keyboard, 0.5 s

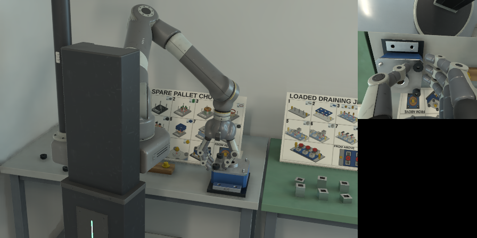R 162 727 1557, -3 100 1, -97 -3 23, 35, tips 0 -30 176, 30 26 177, 0 28 178, -30 26 178. Base. Camera 1575, 1 34 94, 100 -3 0

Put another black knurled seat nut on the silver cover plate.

> a14 r29 w10 q9 x1
